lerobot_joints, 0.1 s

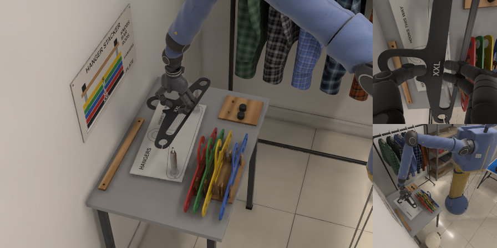R joints -17 112 -66 89 -6 21 -17, 204 -994 960, 0 0 -100, -39 92 0, 35, tips 0 -30 159, 15 28 160, -15 28 160. Torso joints 927. Base. Camera 1211 302 2504, -45 -55 -71, -75 66 -3
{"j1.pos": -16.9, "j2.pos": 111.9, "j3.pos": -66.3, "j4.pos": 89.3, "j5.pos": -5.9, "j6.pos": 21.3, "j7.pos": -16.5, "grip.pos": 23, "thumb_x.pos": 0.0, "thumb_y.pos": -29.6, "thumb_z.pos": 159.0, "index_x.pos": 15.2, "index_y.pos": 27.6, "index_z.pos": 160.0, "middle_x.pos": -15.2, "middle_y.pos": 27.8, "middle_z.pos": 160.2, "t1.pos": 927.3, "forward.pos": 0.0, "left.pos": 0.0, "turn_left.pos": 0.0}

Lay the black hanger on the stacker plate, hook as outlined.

{"j1.pos": -19.6, "j2.pos": 111.4, "j3.pos": -64.4, "j4.pos": 88.5, "j5.pos": -5.0, "j6.pos": 21.3, "j7.pos": -25.8, "grip.pos": 13, "thumb_x.pos": 0.0, "thumb_y.pos": -23.5, "thumb_z.pos": 156.5, "index_x.pos": 15.2, "index_y.pos": 22.9, "index_z.pos": 158.8, "middle_x.pos": -15.2, "middle_y.pos": 22.1, "middle_z.pos": 158.2, "t1.pos": 927.3, "forward.pos": 0.0, "left.pos": 0.0, "turn_left.pos": 0.0}
